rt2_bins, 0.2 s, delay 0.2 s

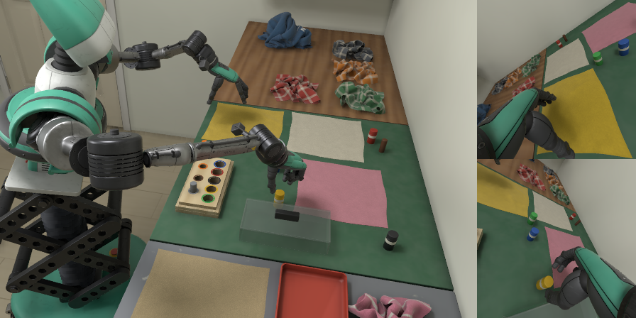R 610 -257 919, 0 1 -100, 81 58 0, 43, tips 15 18 124, 24 76 125, 6 76 125, -9 40 66, -22 39 59. L 527 160 939, 0 0 -100, -100 0 0, 96, tips 15 12 123, 21 -106 124, 4 -106 125, -13 -107 122, -28 -104 102. Base. Camera 327 -1072 1643, 16 78 -60, 99 -16 5

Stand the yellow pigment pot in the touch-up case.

0 128 128 122 128 128 128 149 128 125 128 128 128 128 128 128 128 128 128 128 128 128 128 128 128 128 128 128 128 0 128 128 128 128 128 128 128 128 128 128 128 128 128 128 128 128 128 128
